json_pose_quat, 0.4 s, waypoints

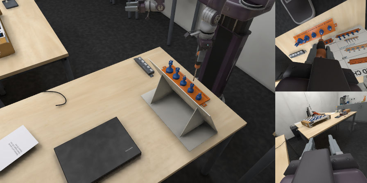R 417 -456 254, 79 -60 -9, -61 -80 0, 50. L 387 216 267, -1 0 -100, 56 83 0, 31. Base. Camera 1100 761 942, -36 -56 -75, -85 53 0
{"right": {"position": [0.417, -0.456, 0.254], "rotation": [0.215, 0.700, -0.237, 0.639], "gripper": 0.050}, "left": {"position": [0.387, 0.216, 0.267], "rotation": [0.005, -0.294, -0.956, 0.000], "gripper": 0.031}, "base": [0.000, 0.000, 0.000]}

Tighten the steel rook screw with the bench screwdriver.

{"left": {"position": [0.387, 0.216, 0.249], "gripper": 0.029}}
